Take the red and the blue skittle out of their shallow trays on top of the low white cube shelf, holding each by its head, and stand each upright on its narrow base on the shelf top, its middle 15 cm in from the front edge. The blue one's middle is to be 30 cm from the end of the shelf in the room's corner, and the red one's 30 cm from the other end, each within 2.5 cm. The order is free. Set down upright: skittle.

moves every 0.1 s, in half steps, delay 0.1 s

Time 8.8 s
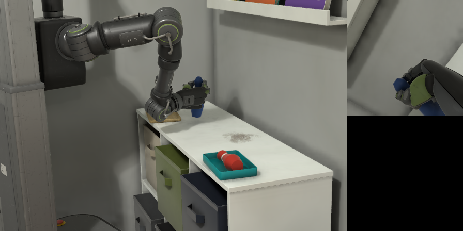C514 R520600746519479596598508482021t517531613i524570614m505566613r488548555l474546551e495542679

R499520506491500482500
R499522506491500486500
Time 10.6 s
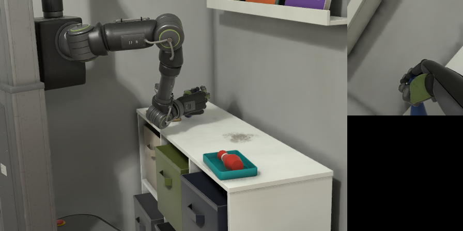C514 R520606747518483597598499482000t520546607i524563612m505560610r488548555l474546551e495547683

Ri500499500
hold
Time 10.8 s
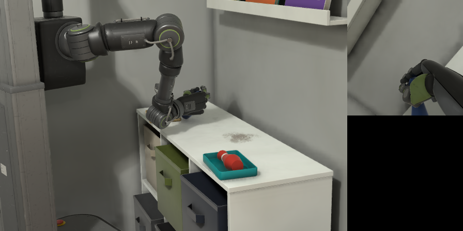C514 R520606747518483597598499482000t520546607i524564612m505560610r488548555l474546551e495547683

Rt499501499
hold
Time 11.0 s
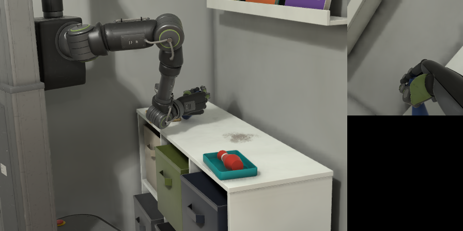C514 R520606747518483597598499482000t520546606i524563612m505560610r488548555l474546551e495547683

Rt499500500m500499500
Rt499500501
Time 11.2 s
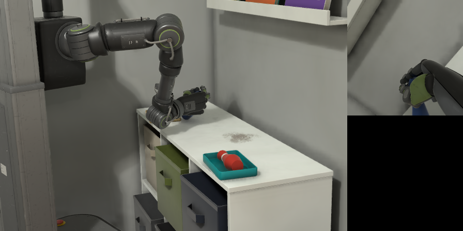C514 R520606747518483597598499482000t520545606i524563612m505560610r488548555l474546551e495547683

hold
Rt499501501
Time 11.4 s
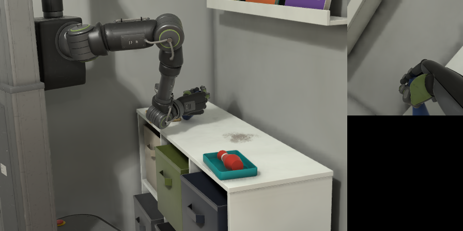C514 R520606747518483597598499482001t519544608i524563612m505559610r488548555l474546551e495547683

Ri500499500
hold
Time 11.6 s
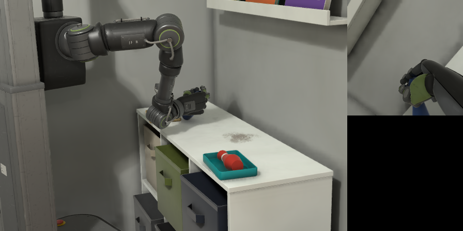C514 R520606747518483597598499482001t519544608i524563612m505559610r488548555l474546551e495547683

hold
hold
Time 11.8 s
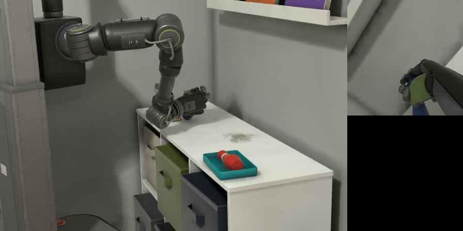C514 R520606747518483597598499482001t519544608i524563612m505559610r488548555l474546551e495547683

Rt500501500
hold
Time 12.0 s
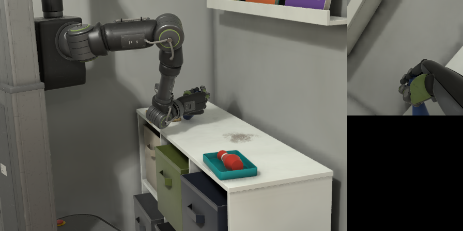C514 R520606747518483597598499482001t519544609i524563612m505559610r488548555l474546551e495547683

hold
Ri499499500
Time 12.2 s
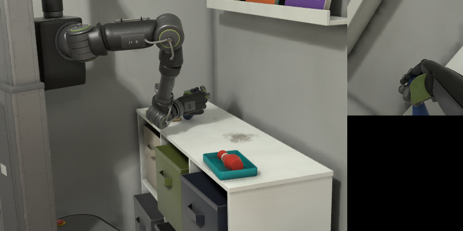C514 R520606747518483597598499482001t519544609i524563612m505559610r488548555l474546551e495547683

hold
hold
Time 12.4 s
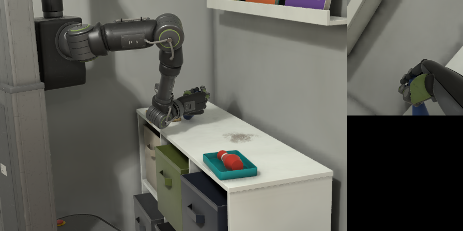C514 R520606747518483597598499482001t519544609i523563613m505559610r488548555l474546551e495547683

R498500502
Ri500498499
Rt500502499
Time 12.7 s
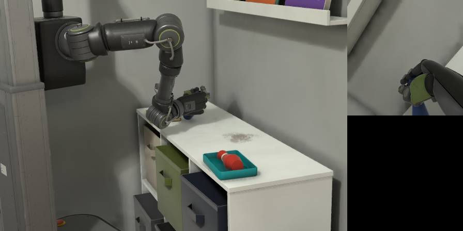C514 R520606747518483597598499482001t519544609i523563612m505559610r488548555l474546551e495547683

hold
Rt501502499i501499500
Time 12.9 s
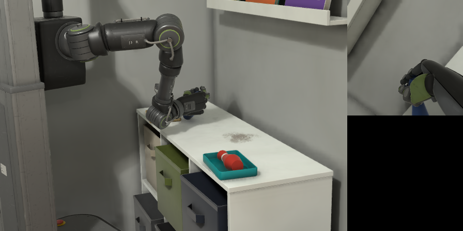C514 R520606747518483597598499482000t519544609i523562612m505559610r488548555l474546551e495547683

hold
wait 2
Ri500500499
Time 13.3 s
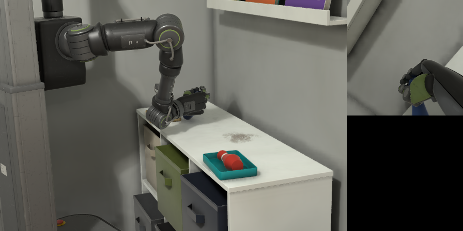C514 R520606747518483597598499482000t520544609i524561612m505559610r488548555l474546551e495547683

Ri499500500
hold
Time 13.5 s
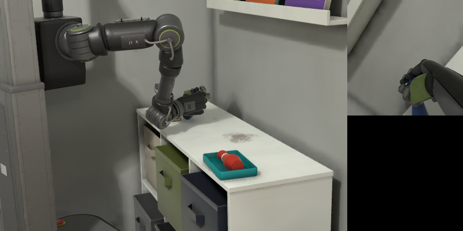C514 R519606747518483597598499482000t520544609i524561611m505559610r488548555l474546551e495547683

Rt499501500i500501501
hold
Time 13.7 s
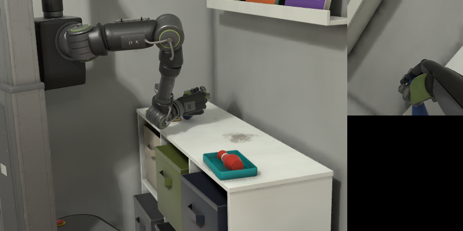C514 R519606747518483597598499482001t519544609i524563613m505559610r488548555l474546551e495547683

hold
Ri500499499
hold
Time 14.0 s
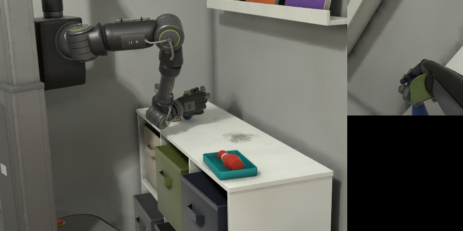C514 R519606747518483597598499482001t519544609i524563613m505559610r488548555l474546551e495547683

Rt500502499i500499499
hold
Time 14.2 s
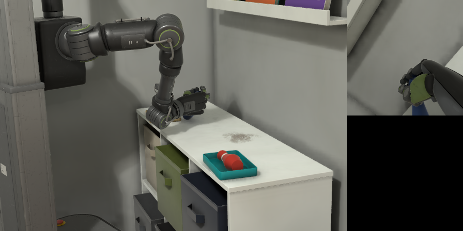C514 R520606747518483597598499482000t519544609i524562612m505559610r488548555l474546551e495547683

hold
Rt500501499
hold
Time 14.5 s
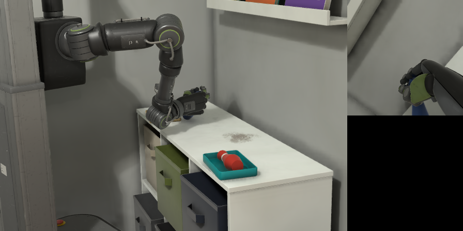C514 R520606747518483597598499482000t519544609i524562611m505559610r488548555l474546551e495547683

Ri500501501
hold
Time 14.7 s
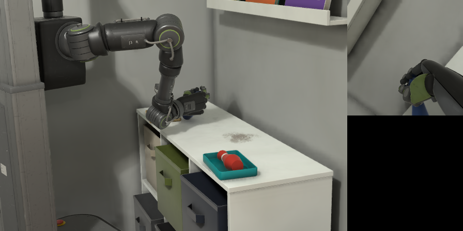C514 R520606747518483597598499482000t519544608i524562612m505559610r488548555l474546551e495547683

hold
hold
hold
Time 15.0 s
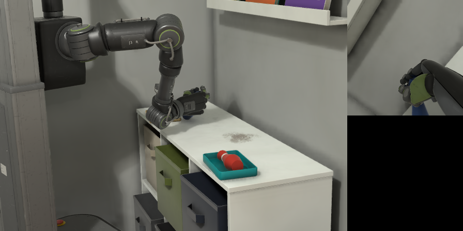C514 R520606747518483597598499482001t519544608i524563613m505559610r488548555l474546551e495547683

Rt500502499i500497499
Rt499490503i500506501m500509502r500500502l500500501
Rt497475505i501517502m501518504r500497504l501498503
Rt497465504i501525500m501521504r500498507l500499503
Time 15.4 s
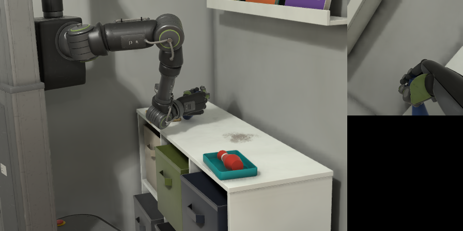C514 R519606747518483597598499482009t519540610i524566613m505564611r488548556l474546551e495547683

Rt498479502i501516499m501516502r500499503l500498503
Ri501507500m501509501r500500502l500499504
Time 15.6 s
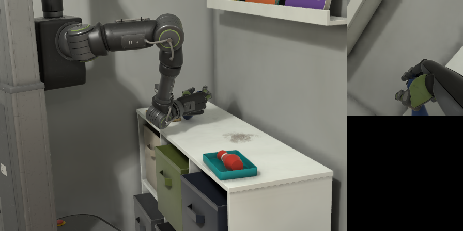C514 R520606747518483597598499482046t516518613i525582613m506578614r488546560l474545553e495547683

Rt500499500m501505500r500500502l500500504
Rt500501500
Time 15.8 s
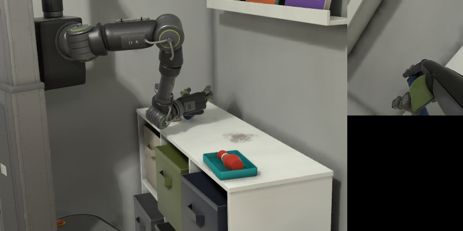C514 R520606747518483597598499482053t516514613i525585613m506583614r488546560l474544555e495547683

Rt500501500
Rr500500502
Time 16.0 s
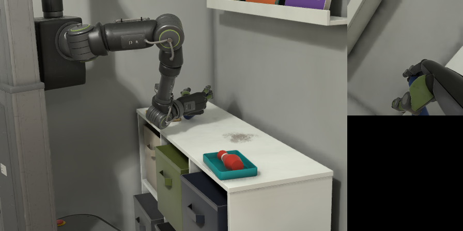C514 R520606747518483597598499482054t516515613i526585613m507585614r488546562l474544558e495547683

hold
hold
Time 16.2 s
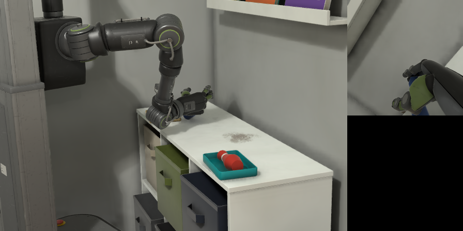C514 R520606747518483597598499482054t516515613i526585613m507585614r488546563l474544558e495547683

R495494505
R492490511
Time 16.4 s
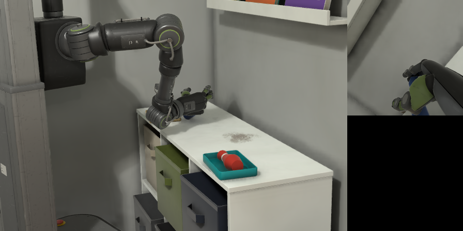C514 R519606747518483597598499482054t516515613i526585613m507585614r488546564l474544558e495547683

R487486516
R484484517
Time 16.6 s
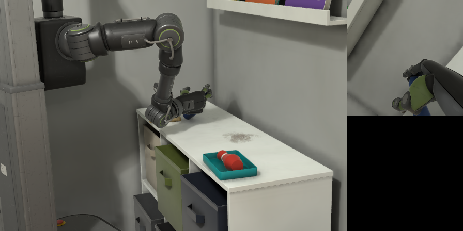C514 R519605748518483597598499482054t516515613i526585613m507585614r488546564l474544558e495547684

R482482519
R480484520
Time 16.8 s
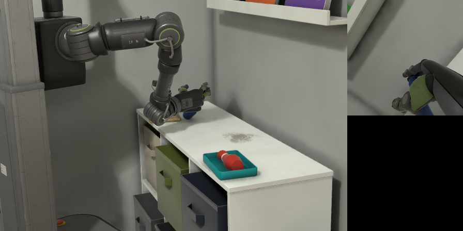C514 R517603751518483597598499482054t516515613i526585613m507585614r488546564l474544558e495545684

R479484524
R479486524
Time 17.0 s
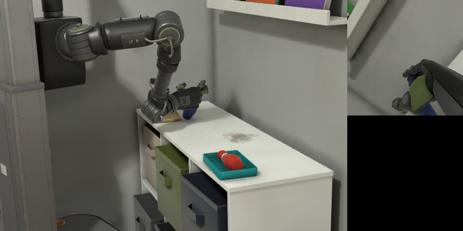C514 R515601753518483597598499482054t516515613i526585613m507585614r488546564l474544558e495545685

R481488523
R484492519
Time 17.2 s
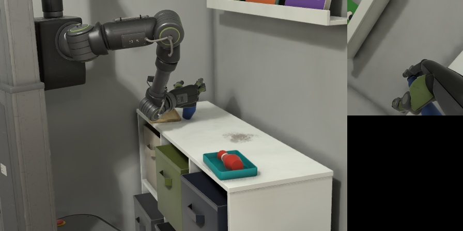C514 R513600755518483597598499482054t516515613i526585613m507585614r488546564l474544558e495545686

R485494515
R487496514
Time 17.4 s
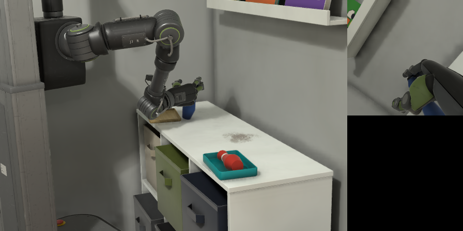C514 R511600757518483597598499482054t516515613i526585613m507585614r488546564l474544558e495545687

R487496514
R489496512
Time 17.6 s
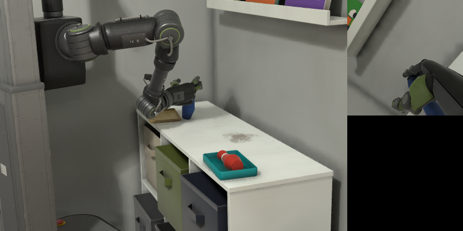C514 R511600758518483597598499482054t516515613i526585613m507585614r488546564l474544558e495545688

R490496510
R490498510
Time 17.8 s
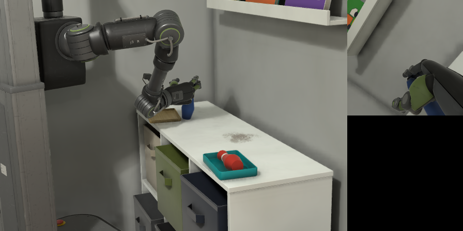C514 R509599759518483597598499482054t516515613i526585613m507585614r488546564l474544558e495545689

R490498510
R492498511
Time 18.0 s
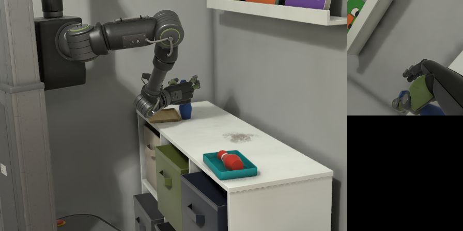C514 R508599760518483597598499482054t516515613i526585613m507585614r488546564l474544558e495546690

R492498509
R493498507
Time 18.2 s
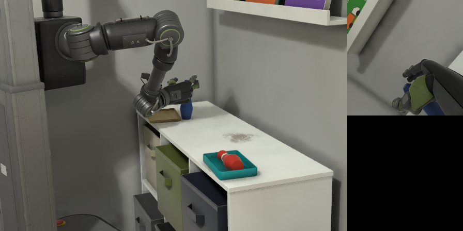C514 R508599761518483597598499482054t516515613i526585613m507585614r488546564l474544558e495546690

hold
hold
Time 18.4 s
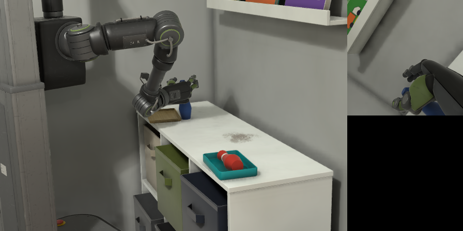C514 R507599762518483597598499482054t516515613i526585613m507585614r488546564l474544558e495546691

hold
hold
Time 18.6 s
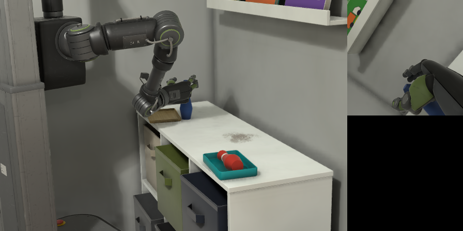C514 R507599762518483597598499482054t516515613i526585613m507585614r488546564l474544558e495546691

hold
hold
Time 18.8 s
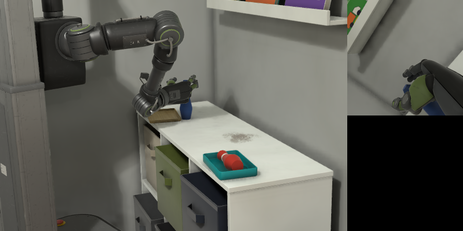C514 R507599762518483597598499482054t516515613i526585613m507585614r488546564l474544558e495546691

hold
hold
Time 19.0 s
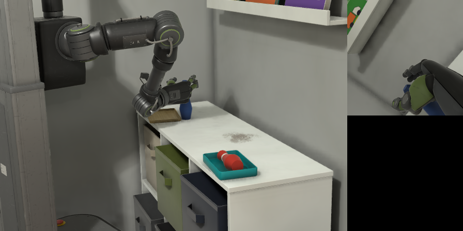C514 R507599762518483597598499482054t516515613i526585613m507585614r488546564l474544558e495546691

hold
hold
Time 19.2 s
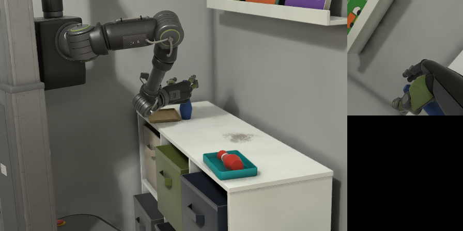C514 R507599762518483597598499482054t516515613i526585613m507585614r488546564l474544558e495546691

hold
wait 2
R500514500499500504500t500502500m500498500
